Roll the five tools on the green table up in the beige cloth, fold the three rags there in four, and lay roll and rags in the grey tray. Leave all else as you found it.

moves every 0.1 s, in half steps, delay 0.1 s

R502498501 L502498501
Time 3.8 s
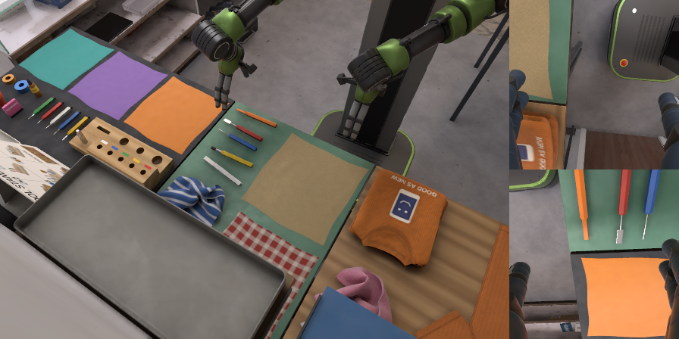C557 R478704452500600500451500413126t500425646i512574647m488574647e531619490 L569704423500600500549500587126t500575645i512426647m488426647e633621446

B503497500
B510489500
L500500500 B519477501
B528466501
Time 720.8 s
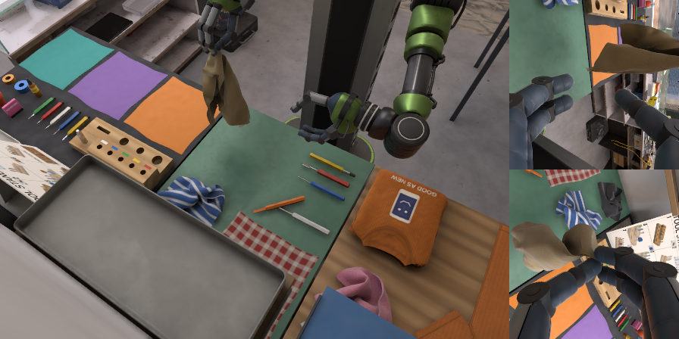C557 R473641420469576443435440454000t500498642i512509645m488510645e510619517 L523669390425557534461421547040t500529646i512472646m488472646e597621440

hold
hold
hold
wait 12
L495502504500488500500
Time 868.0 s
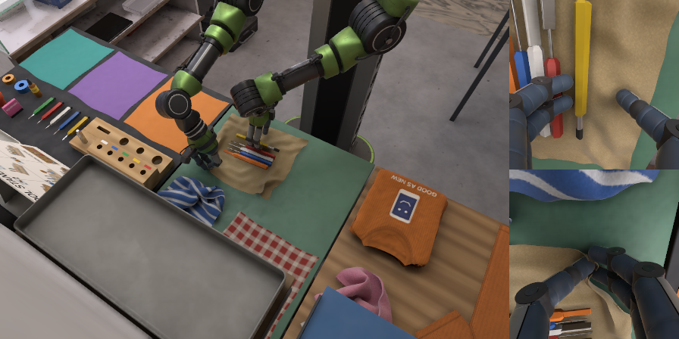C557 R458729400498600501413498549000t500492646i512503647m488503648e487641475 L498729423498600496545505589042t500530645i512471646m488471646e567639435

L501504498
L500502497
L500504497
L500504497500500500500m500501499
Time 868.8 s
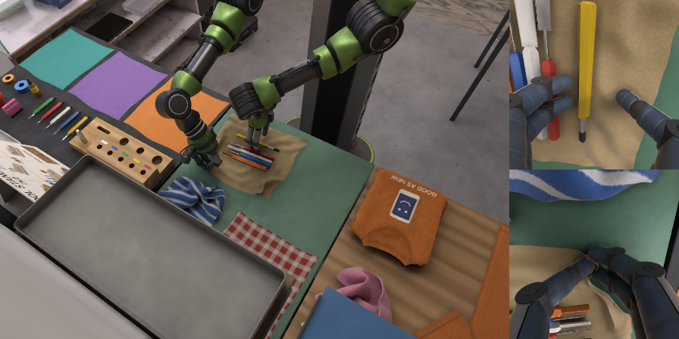C557 R458729400498600501413498549000t500492646i512503647m488503648e487641475 L497729423498600496545504589042t500531645i512471646m488472646e565638434

Lt500496500i500504500m500503500
L503502500m500504500
L501502498t500496500i500505500
L501502496t500496500i500504500m500504500
L501502496t500496500i500504500m500504500
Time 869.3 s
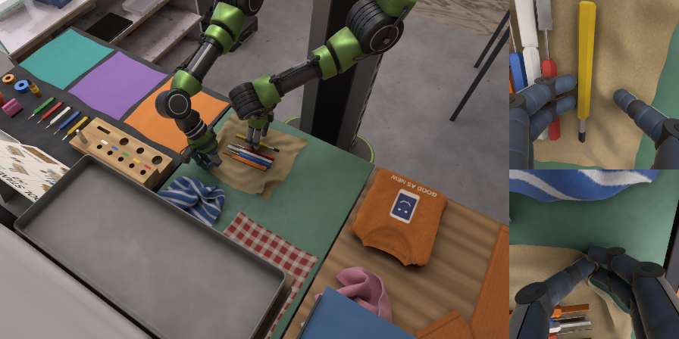C557 R458729400498600501413498549000t500492646i512503647m488503648e487641475 L497729422498600496545504589035t500527645i512475646m488475646e565638434

L501502496t500496500i500504500m500504500
L501502496t500496500i500504500m500504500
L501502496t500496500i500504500m500504500
L501502496i500504500m500504500
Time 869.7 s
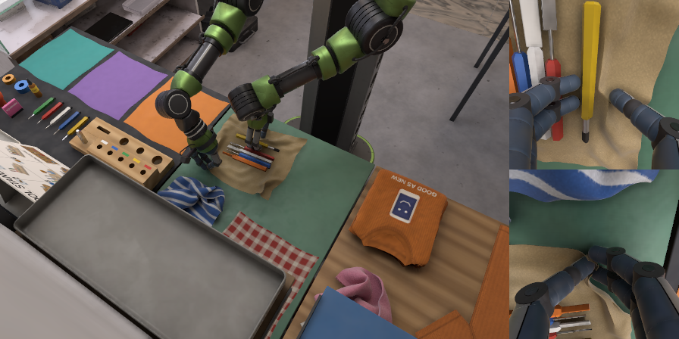C557 R458729400498600501413498549000t500492646i512503647m488503648e487641475 L497729421498600496545504589026t500523645i512479646m488479646e565638433

L501502496t500497500i500505500m500504500
L501502496t500497500i500505500m500504500
Lt500497501i500505500m500504500
L501500498t500497501i500502500m500504500
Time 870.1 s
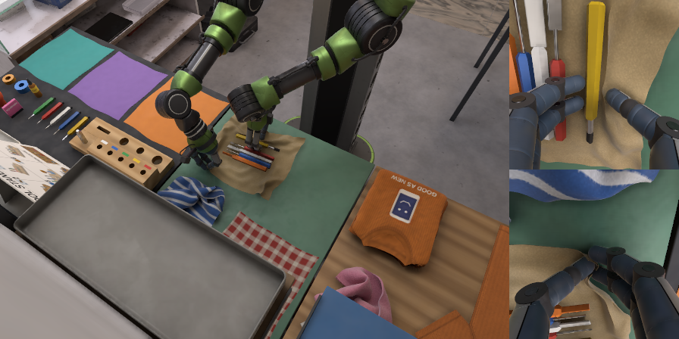C557 R458729400498600501413498549000t500492646i512503647m488503648e487641475 L497729421498600496545504589019t500520645i512483647m488483646e564638433

Lt500497501i500499500m500504501
Lt500496500m500504500
Lt500495500m500505500
Lt500495500m500501500
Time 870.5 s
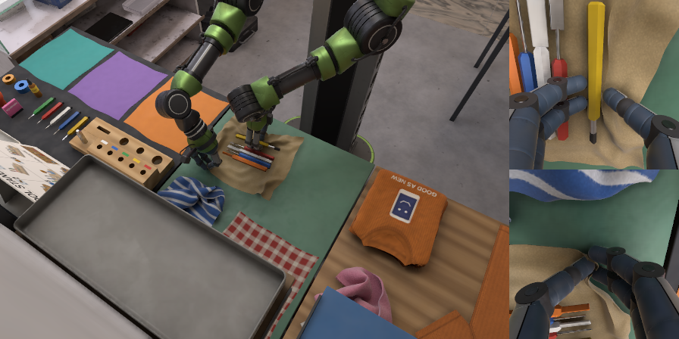C557 R458729400498600501413498549000t500492646i512503647m488503648e487641475 L496729420498600496545504589014t500517646i512484647m488487647e564638433

Lt500499499i500502499m500502499
Lt500494498i500506499m500506498
L502494501497500500500t500490496i500509498m500510497
L502484501495500504500t500488495i500510497m500511496
